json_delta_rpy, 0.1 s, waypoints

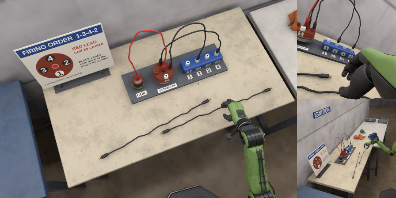R 573 -181 108, 29 9 -95, 94 -22 27, 24, tips 15 28 124, 24 66 125, 7 66 126, -10 40 66. Base. Camera 351 236 1242, 31 -8 -95, -25 -97 0

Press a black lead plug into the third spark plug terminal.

{"arm": {"position": {"x": 21.5, "y": 8.8, "z": 8.7}, "rotation": {"roll": -4.0, "pitch": 2.3, "yaw": 4.4}, "grip": 0.24, "thumb": {"thumb_x": 0.7, "thumb_y": 0.0, "thumb_z": 0.1}, "middle": {"middle_x": 0.8, "middle_y": 0.9, "middle_z": 0.0}, "ring": {"ring_x": 0.0, "ring_y": 0.0, "ring_z": -0.5}}}
